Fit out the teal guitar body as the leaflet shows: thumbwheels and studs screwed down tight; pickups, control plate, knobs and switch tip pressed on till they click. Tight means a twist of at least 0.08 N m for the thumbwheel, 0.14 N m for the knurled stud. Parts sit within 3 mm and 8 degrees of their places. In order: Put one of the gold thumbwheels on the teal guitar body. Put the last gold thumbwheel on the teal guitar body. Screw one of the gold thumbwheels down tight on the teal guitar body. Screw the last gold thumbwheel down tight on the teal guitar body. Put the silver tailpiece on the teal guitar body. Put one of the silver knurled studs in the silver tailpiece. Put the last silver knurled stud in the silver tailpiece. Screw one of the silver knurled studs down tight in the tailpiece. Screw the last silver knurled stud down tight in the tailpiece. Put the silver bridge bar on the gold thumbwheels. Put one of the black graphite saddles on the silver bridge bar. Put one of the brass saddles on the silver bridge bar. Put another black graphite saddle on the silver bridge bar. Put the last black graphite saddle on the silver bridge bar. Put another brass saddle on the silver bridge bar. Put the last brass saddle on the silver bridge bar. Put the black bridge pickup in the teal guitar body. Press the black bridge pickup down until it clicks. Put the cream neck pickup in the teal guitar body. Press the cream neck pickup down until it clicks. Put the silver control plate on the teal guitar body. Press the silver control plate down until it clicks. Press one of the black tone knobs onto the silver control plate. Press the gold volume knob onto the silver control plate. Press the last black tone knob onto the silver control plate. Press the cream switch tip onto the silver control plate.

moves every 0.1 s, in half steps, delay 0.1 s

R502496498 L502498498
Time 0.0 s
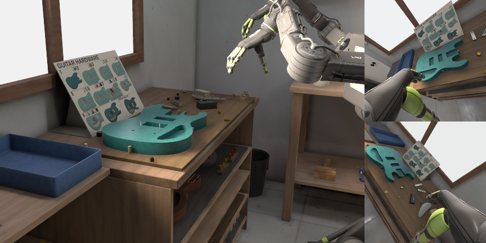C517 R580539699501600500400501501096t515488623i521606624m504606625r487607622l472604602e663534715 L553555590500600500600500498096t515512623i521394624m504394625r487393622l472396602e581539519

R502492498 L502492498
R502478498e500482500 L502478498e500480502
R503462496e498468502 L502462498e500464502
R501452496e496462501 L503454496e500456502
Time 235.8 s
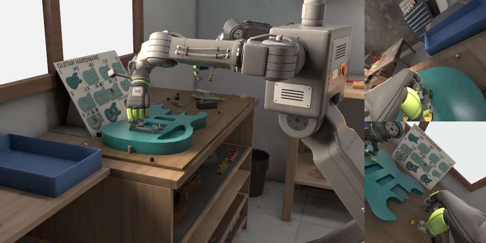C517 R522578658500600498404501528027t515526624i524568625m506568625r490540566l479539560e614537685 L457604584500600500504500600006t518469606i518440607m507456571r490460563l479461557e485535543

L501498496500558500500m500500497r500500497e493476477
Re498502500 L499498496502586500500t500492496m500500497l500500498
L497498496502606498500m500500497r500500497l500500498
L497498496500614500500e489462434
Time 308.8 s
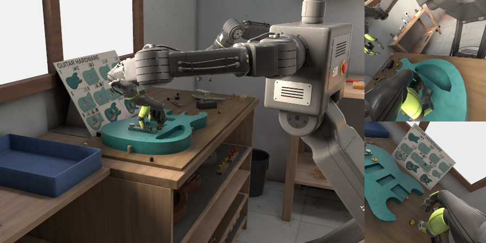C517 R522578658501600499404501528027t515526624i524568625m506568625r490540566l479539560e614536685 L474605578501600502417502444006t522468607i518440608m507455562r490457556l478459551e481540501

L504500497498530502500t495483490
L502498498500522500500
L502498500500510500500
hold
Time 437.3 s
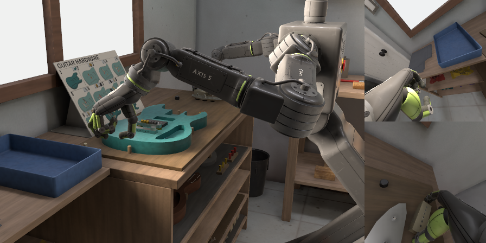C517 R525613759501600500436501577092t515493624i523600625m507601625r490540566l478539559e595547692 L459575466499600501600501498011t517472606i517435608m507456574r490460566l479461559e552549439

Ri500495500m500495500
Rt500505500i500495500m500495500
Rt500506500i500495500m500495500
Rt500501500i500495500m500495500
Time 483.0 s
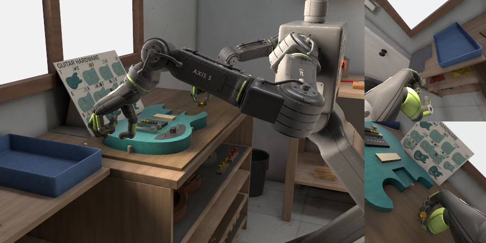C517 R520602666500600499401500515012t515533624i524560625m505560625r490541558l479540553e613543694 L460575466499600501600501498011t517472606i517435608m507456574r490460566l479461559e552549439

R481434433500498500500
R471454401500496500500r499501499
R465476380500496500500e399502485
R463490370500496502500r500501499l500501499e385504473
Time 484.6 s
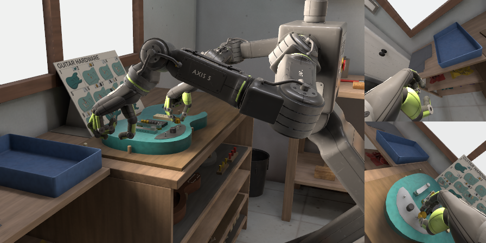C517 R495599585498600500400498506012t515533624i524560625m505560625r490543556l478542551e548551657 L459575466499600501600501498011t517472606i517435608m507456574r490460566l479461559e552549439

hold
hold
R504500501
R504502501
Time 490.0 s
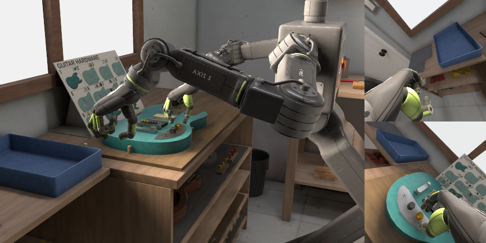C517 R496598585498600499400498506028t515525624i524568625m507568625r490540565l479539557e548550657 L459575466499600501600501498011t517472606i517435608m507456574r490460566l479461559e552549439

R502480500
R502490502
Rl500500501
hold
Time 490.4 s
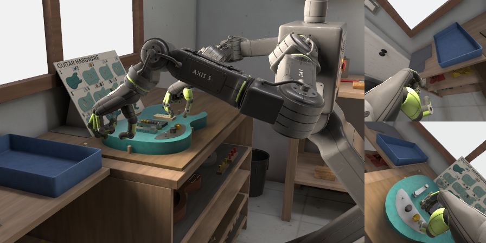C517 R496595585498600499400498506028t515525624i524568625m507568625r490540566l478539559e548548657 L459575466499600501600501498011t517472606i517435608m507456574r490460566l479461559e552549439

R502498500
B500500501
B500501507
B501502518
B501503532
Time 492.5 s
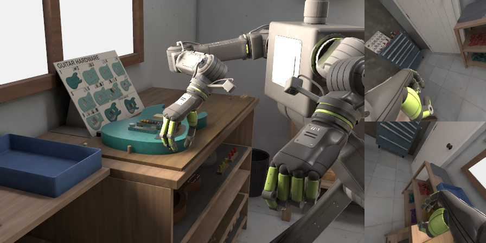C517 R498595509498600498416498446028t515525624i524568625m507568625r490540566l478539559e497548598 L539575392499600500582501558011t517472606i517435608m507456574r490460566l479461559e630549424

hold
hold
R490490517500498500500t500501500i500499500
R473482535500494500500t501507499i500496499m499497499r500500498l501500499
R452484560500490500500t500503500i500498500m499498500r499500500l501500500
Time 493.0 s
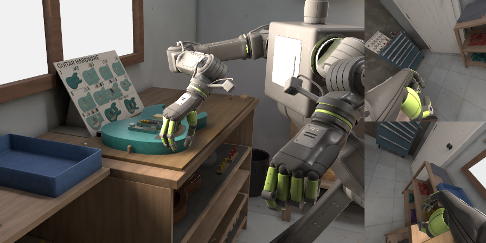C517 R496594511498600498417498445027t515526624i524568625m507568625r490540566l478539559e497547603 L539575391499600500582501558011t517472606i517435608m507456574r490460566l479461559e630549424

R433488580500486500500t501510498i499495499m499495499r500501498l501500498
R423494595500484498500t500497501i500502501m500501501r500500501l500500501e512482608
R419496598500484498500
R418498600500484500500
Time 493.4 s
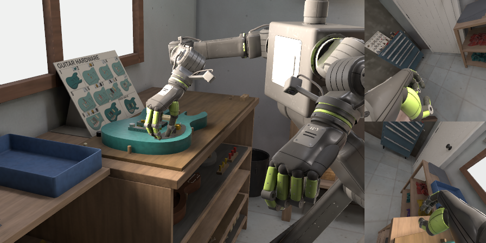C517 R481592529499600499423499436020t516531623i523565625m506565625r490540565l479539559e500544625 L539575392499600500582501558011t517472606i517435608m507456574r490460566l479461559e630550424

R419498598500484500500i500501500
R417498598500484498500
R416498600500484500500
R416498600502484500500e526486550
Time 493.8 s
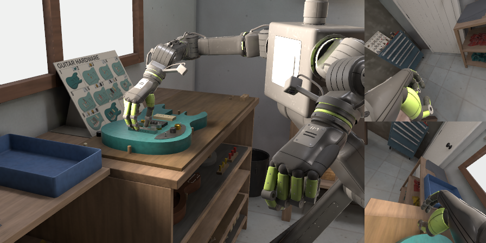C517 R463592550500600499431499428026t515527624i524567626m506567625r490540566l479539560e506543642 L539575392499600500582501558011t517472606i517435608m507456574r490460566l479461559e630550424

R418498600502482500500
R416496600500482500500
R418500600500484500500
R419502598500484500500
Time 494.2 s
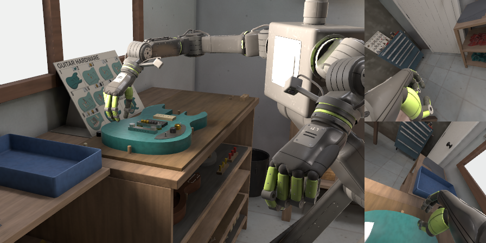C517 R445592571500600499440500420026t515527624i523567626m506567625r490540566l479539560e509543647 L539575391499600500582501558011t517472606i517435608m507456574r490460566l479461559e630550424

R421508598502482500500
R426522591502484500500
R435536578502486500500
R457546553502490500500
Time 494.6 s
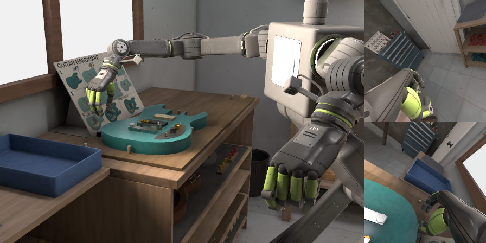C517 R428596591501600500450500414026t515527624i523567626m506567625r490540566l479539560e506546639 L539575392499600500582501558011t517472606i517435608m507456574r490460566l479461559e630550424

R478546529
R492536513
R497520506500500502500
R502508502
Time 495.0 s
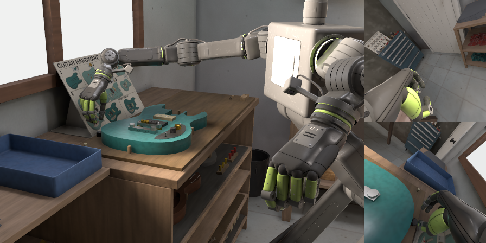C517 R423605597501600500453501412026t515527624i523567626m506567625r490540566l479539560e504550635 L539575392499600500582501558011t517472606i517435608m507456574r490460566l479461559e630550424

hold
hold
hold
R503500506
R505502511
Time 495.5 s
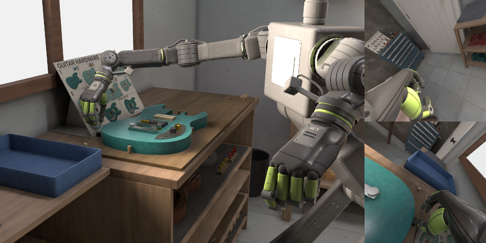C517 R424606597501600500453501412026t515527624i523567626m506567625r490540566l479539560e504550635 L539575392499600500582501558011t517472606i517435608m507456574r490460566l479461559e630550424

R504502513
R505504511500498500500
R505518509e498502498
R503532504
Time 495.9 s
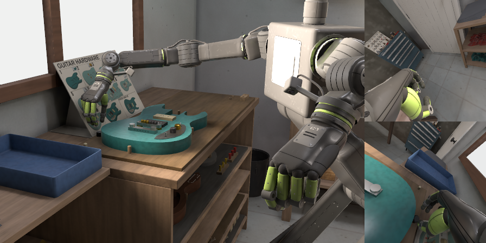C517 R424607599501600500453501412026t515527624i523567626m506567625r490540566l479539560e505551636 L539575392499600500582501558011t517472606i517435608m507456574r490460566l479461559e630550424

R502538500
R502538500
R500524502
R500512502
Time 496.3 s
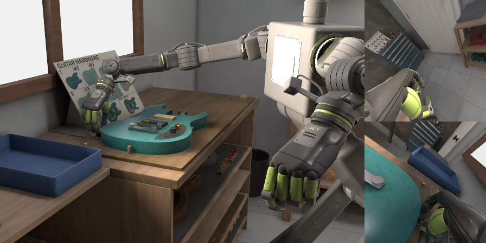C517 R425615599501600500454501411026t515527624i523567626m506567625r490540566l479539560e505554634 L539575392499600500582501558011t517472606i517435608m507456574r490460566l479461559e630549424

hold
hold
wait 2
R504498503t500505500i500494500m500495500
R504500503
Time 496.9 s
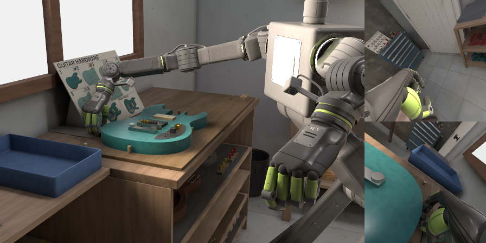C517 R424616599501600500453501411026t515527624i523567626m506567625r490540566l479539560e505554634 L539575392499600500582501558011t517472606i517435608m507456574r490460566l479461559e630549424

Rt500505500i500494500m500495500
Rt500505500i500494500m500495500
R502498502t499500500i500499500m500495500
Rt500502499i500498499m500499499
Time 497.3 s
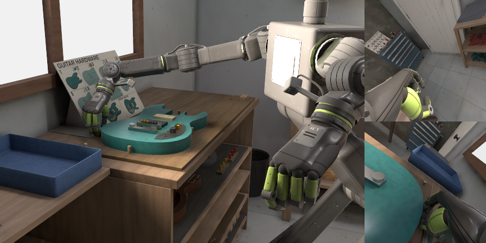C517 R425617599501600500453501411015t515531625i524561626m506561626r490540566l479539560e505554634 L539575392499600500582501558011t517472606i517435608m507456574r490460566l479461559e630549424

Rt501511497i499495498m500497498r500500499l500500499
Rt502520494i499491497m500494497r500500497l501500497
Rt501518494m500493497
R502492502i498491497m500492497r500500497
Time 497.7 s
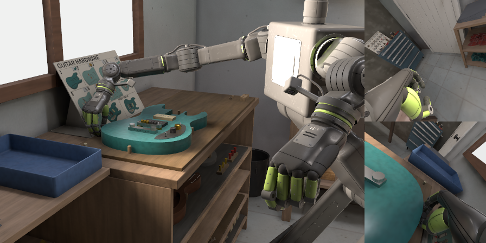C517 R425617599501600500453501411013t516533624i524560626m506561625r490540564l479539558e505554634 L539575392499600500582501558011t517472606i517435608m507456574r490460566l479461559e630549424

R502484502i498490497m500491496r500500497l501500497
R502474502t501516495
R502466502t502517495m499491496r500500497
R502450500t502518494r500500497l500500498
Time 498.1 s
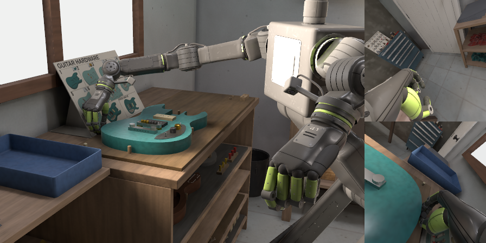C517 R425613599501600500453501411013t515533624i524560626m507561625r491540561l480539555e505553636 L539575392499600500582501558011t517472606i517435608m507456574r490460566l479461559e630549424

R504434499500502500500l500500498
R515426494500510500500t502519493m500491496r500501497e515464540
R532430488500522500500i498490496l500501499e524460560
R549446480500534500500t502520493i497489496m500490496l500501499e537468569
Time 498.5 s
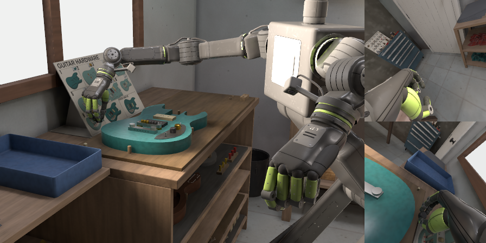C517 R427599598501600501449501414012t515533624i524560626m506561625r491540558l479539553e508545644 L539575391499600500582501558011t517472606i517435608m507456574r490460566l479461559e630549424

R562464472500542500500t502522492i497488495m499489495r499501499
R571476467500548500500i497488496r499501499l500501499
R576484462498550500500
R580494460498552500500r500501499l500501499
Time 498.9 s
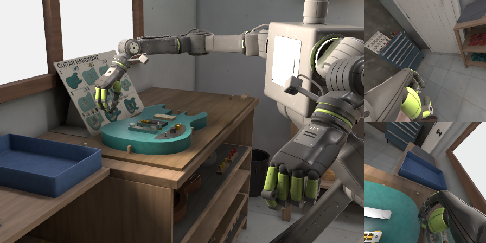C517 R440592592500600501424501435012t515533624i524560626m505560625r490541557l479541552e516540656 L539575392499600500582501558011t517472606i517435608m507456574r490460566l479461559e630549424

R582496458498556500500
R584498459498560500500
R589498455500564502500
R595500452500568502500
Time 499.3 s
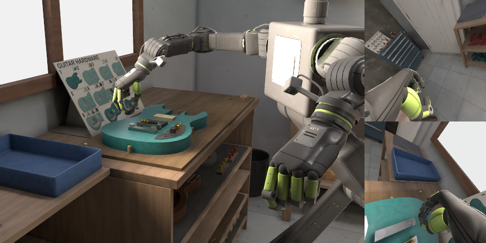C517 R458591582500600500404500471012t515533624i524560626m505560625r490542556l478541551e517540657 L539575392499600500582501558011t517472606i517435608m507456574r490460566l479461559e630549424

R599504451498572500500
R601510451498572500500
R590518457500564500500
R566528470502548500500e459520416
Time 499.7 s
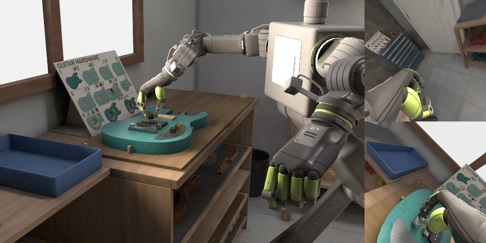C517 R479593571498600499402498522012t515533624i524560626m505560625r490542556l478541551e506545641 L539575391499600500582501558011t517472606i517435608m507456574r490460566l479461559e630549424

R541534483502528498500e475506444
R517528494500512498500e490500472
R504518501500504498500e495498489
Re497496494
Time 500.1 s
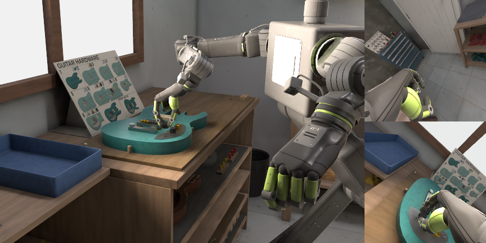C517 R486599568498600500408498540012t515533624i524560626m505560625r490542556l478541551e503546634 L539575391499600500582501558011t517472606i517435608m507456574r490460566l479461559e630549424

hold
hold
hold
R502502500
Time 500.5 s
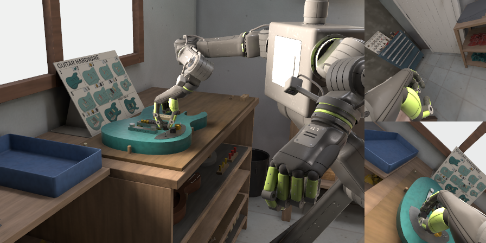C517 R486599568498600500408498540012t515533624i524560626m505560625r490542556l478541551e503546634 L539575391499600500582501558011t517472606i517435608m507456574r490460566l479461559e630549424

R502504500e497488496
R502504500e496486497
R502504500e497488496
R502506502
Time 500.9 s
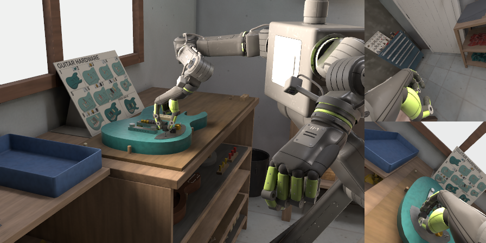C517 R486601568498600500408498540012t515533624i524560626m505560625r490542556l478541551e502544633 L539575391499600500582501558011t517472606i517435608m507456574r490460566l479461559e630549424

R502504502
R502504502
R502504502
R500504502
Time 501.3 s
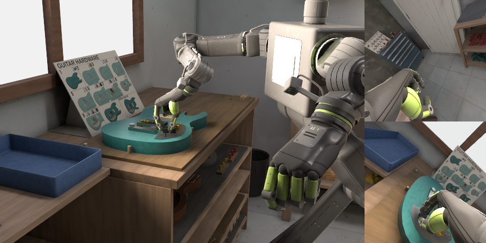C517 R486602568498600500408498540012t515533624i524560626m505560625r490542556l478541551e502544633 L539575392499600500582501558011t517472606i517435608m507456574r490460566l479461559e630549424

R500504502
hold
R502500502
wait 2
R500504502
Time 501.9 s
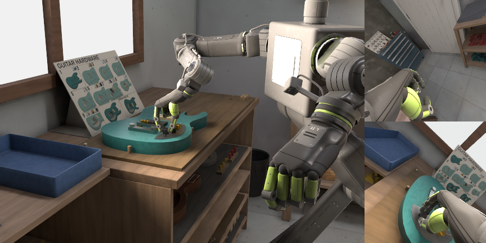C517 R486603568498600500408498540012t515533624i524560626m505560625r490542556l478541551e502544633 L539575391499600500582501558011t517472606i517435608m507456574r490460566l479461559e630549424

R500510502
R502512502
R502510502
R502508502
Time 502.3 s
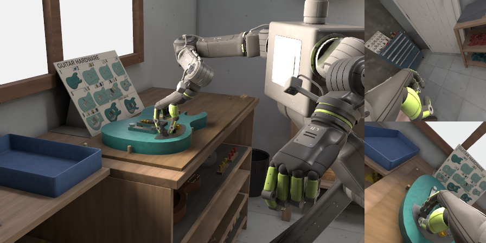C517 R486605568498600500408498540012t515533624i524560626m505560625r490542556l478541551e502546633 L539575391499600500582501558011t517472606i517435608m507456574r490460566l479461559e630549424

R502508502
hold
hold
hold
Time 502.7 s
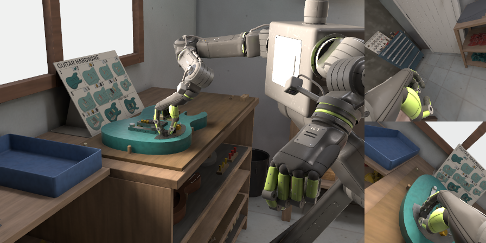C517 R486605568498600500408498540012t515533624i524559626m505560625r490542556l478541551e503546633 L539575392499600500582501558011t517472606i517435608m507456574r490460566l479461559e630549424

R502502502
R502500502
R502496502t501521492i498487495m501490496r499501500l500501500
R502494502
hold
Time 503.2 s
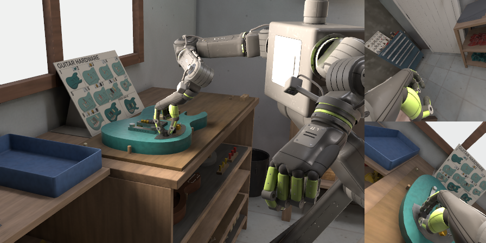C517 R486604568498600500408498540012t515533624i524559626m507561625r490542556l478542551e502546633 L539575392499600500582501558011t517472606i517435608m507456574r490460566l479461559e630549424

hold
Rt501516495i498490497m499492497
R502494502t500506499i499497499m500497499
Rt500499500i500501500m500501500
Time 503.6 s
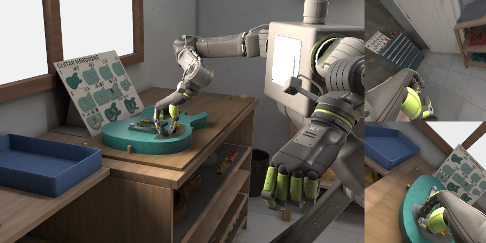C517 R486604568498600500408498540013t515533624i525560626m507561626r489543556l478542551e502545633 L539575391499600500582501558011t517472606i517435608m507456574r490460566l479461559e630549424

R502494502t500497500i500503500m500503500
R502482502t500495499i500505499m500505499
R502470502t500493499i500509499m500507499r500499502l501498503
R502476502t500495500i499507500m500505500r500498506l501497504
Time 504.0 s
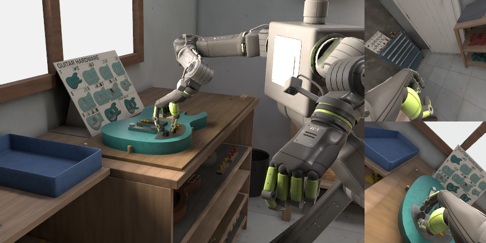C517 R486601568498600500408498540023t515528624i525565625m507566625r489542556l478542551e502544633 L539575391499600500582501558011t517472606i517435608m507456574r490460566l479461559e630549424

Ri499504500m500502500r500499505l500499504
Ri499500500l500499502
Rr500500502l500500502
Rr500500502
Rl501500502
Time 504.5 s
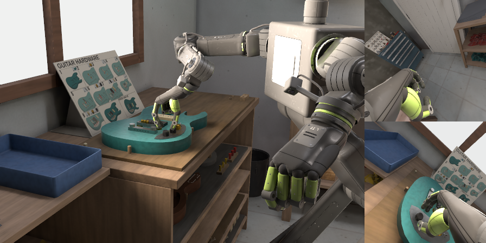C517 R486600568498600500408498540029t515525624i524569625m507569625r490541563l478540556e502544633 L539575392499600500582501558011t517472606i517435608m507456574r490460566l479461559e630549424

Rr500500502
R500500500r500500502l500500502
Rl500500502
Rr500500502
hold
Rr500499501
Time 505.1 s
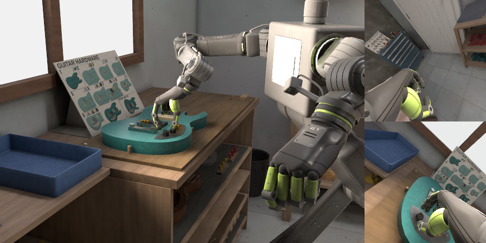C517 R486600568498600500408498540029t515525624i524569625m507569625r490541566l478540559e502544633 L539575391499600500582501558011t517472606i517435608m507456574r490460566l479461559e630549424

Rt500505500i500496500m499495500e498492498
R502500502e497482494
Ri500496500
Rt500504500i500496500m500495500
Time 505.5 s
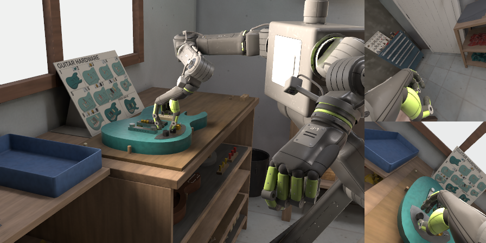C517 R486600568498600501408498540020t515529624i524565625m506564625r490540566l478540559e502541633 L539575391499600500582501558011t517472606i517435608m507456574r490460566l479461559e630549424

Rt500504500i500496500
Ri500496500m500495500
Rt500504500i500495500m500495500
Rt500504500i500495500m500495500
